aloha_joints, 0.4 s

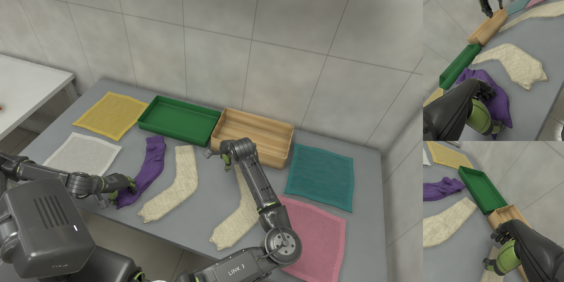R joints 95 51 -84 89 86 -63 12, 579 -223 126, 0 1 -100, 88 47 1, 46, tips 15 16 125, 21 77 125, 4 78 125, -13 78 122, -27 80 109. L joints 80 55 -90 141 -135 70 -114, 371 110 17, 3 -2 -100, -89 45 -4, 57, tips 15 -11 125, 21 -82 125, 4 -82 125, -13 -83 122, -27 -85 109. Torso joints 292. Base. Camera -68 -357 972, 64 19 -74, 32 -95 3
[1.398, 0.953, -1.573, 2.453, -2.359, 1.223, -1.994, 0.59, 0.015, -0.011, 0.125, 0.021, -0.082, 0.125, 0.004, -0.082, 0.125, -0.013, -0.083, 0.122, -0.027, -0.085, 0.109, 1.650, 0.888, -1.458, 1.559, 1.497, -1.103, 0.213, 0.48, 0.015, 0.016, 0.125, 0.021, 0.077, 0.125, 0.004, 0.078, 0.125, -0.013, 0.078, 0.122, -0.027, 0.080, 0.109, 0.292, 0.000, 0.000, 0.000]

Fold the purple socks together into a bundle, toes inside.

[1.393, 0.953, -1.576, 2.452, -2.366, 1.222, -1.993, 0.46, 0.015, -0.018, 0.124, 0.021, -0.074, 0.125, 0.004, -0.075, 0.125, -0.013, -0.075, 0.122, -0.027, -0.075, 0.109, 1.650, 0.888, -1.458, 1.559, 1.497, -1.103, 0.213, 0.48, 0.015, 0.016, 0.124, 0.021, 0.078, 0.125, 0.004, 0.078, 0.125, -0.013, 0.077, 0.122, -0.028, 0.080, 0.109, 0.292, 0.000, 0.000, 0.000]
